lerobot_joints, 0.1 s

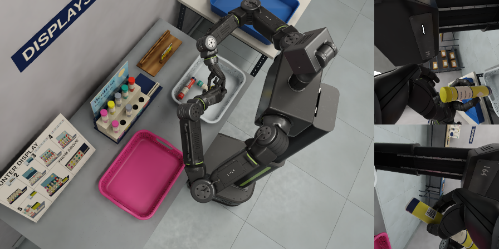R joints 58 47 -73 119 126 -70 -136, 314 -26 345, 1 78 -63, -100 5 4, 23, tips 12 23 104, 19 58 105, 5 58 105, -8 36 47, -18 35 43. L joints 39 46 -38 128 123 -70 -107, 318 28 437, 16 -81 -57, 91 34 -23, 54, tips 12 -6 104, 20 -72 105, 5 -72 105, -8 -34 55, -18 -33 50. Torso joints 908. Base. Camera 390 704 1641, -1 -38 -93, -94 -31 14
{"right_j1.pos": 58.2, "right_j2.pos": 47.4, "right_j3.pos": -72.9, "right_j4.pos": 118.5, "right_j5.pos": 125.8, "right_j6.pos": -70.3, "right_j7.pos": -136.5, "right_grip.pos": 28, "right_thumb_x.pos": 11.6, "right_thumb_y.pos": 22.6, "right_thumb_z.pos": 104.0, "right_index_x.pos": 19.0, "right_index_y.pos": 58.0, "right_index_z.pos": 105.2, "right_middle_x.pos": 4.6, "right_middle_y.pos": 57.8, "right_middle_z.pos": 105.1, "right_ring_x.pos": -8.2, "right_ring_y.pos": 36.1, "right_ring_z.pos": 47.0, "right_little_x.pos": -18.4, "right_little_y.pos": 35.4, "right_little_z.pos": 42.9, "left_j1.pos": 38.5, "left_j2.pos": 45.6, "left_j3.pos": -38.2, "left_j4.pos": 128.4, "left_j5.pos": 123.3, "left_j6.pos": -70.0, "left_j7.pos": -107.3, "left_grip.pos": 67, "left_thumb_x.pos": 12.1, "left_thumb_y.pos": -5.8, "left_thumb_z.pos": 104.4, "left_index_x.pos": 19.6, "left_index_y.pos": -72.3, "left_index_z.pos": 105.2, "left_middle_x.pos": 5.0, "left_middle_y.pos": -72.3, "left_middle_z.pos": 105.3, "left_ring_x.pos": -8.3, "left_ring_y.pos": -33.9, "left_ring_z.pos": 55.4, "left_little_x.pos": -18.3, "left_little_y.pos": -32.6, "left_little_z.pos": 50.0, "t1.pos": 908.5, "forward.pos": 0.0, "left.pos": 0.0, "turn_left.pos": 0.0}

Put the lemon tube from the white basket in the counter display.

{"right_j1.pos": 58.2, "right_j2.pos": 47.5, "right_j3.pos": -72.9, "right_j4.pos": 118.5, "right_j5.pos": 125.8, "right_j6.pos": -70.4, "right_j7.pos": -136.5, "right_grip.pos": 10, "right_thumb_x.pos": 14.0, "right_thumb_y.pos": 46.5, "right_thumb_z.pos": 95.1, "right_index_x.pos": 17.9, "right_index_y.pos": 45.1, "right_index_z.pos": 101.7, "right_middle_x.pos": 4.4, "right_middle_y.pos": 45.9, "right_middle_z.pos": 100.7, "right_ring_x.pos": -8.2, "right_ring_y.pos": 36.3, "right_ring_z.pos": 46.9, "right_little_x.pos": -17.9, "right_little_y.pos": 35.0, "right_little_z.pos": 42.9, "left_j1.pos": 39.3, "left_j2.pos": 44.0, "left_j3.pos": -40.6, "left_j4.pos": 128.2, "left_j5.pos": 120.4, "left_j6.pos": -69.6, "left_j7.pos": -105.8, "left_grip.pos": 44, "left_thumb_x.pos": 12.7, "left_thumb_y.pos": -16.5, "left_thumb_z.pos": 104.4, "left_index_x.pos": 19.6, "left_index_y.pos": -61.6, "left_index_z.pos": 105.2, "left_middle_x.pos": 5.0, "left_middle_y.pos": -62.1, "left_middle_z.pos": 105.4, "left_ring_x.pos": -8.3, "left_ring_y.pos": -34.2, "left_ring_z.pos": 54.7, "left_little_x.pos": -18.0, "left_little_y.pos": -32.4, "left_little_z.pos": 49.4, "t1.pos": 908.5, "forward.pos": -0.1, "left.pos": -0.1, "turn_left.pos": 0.0}
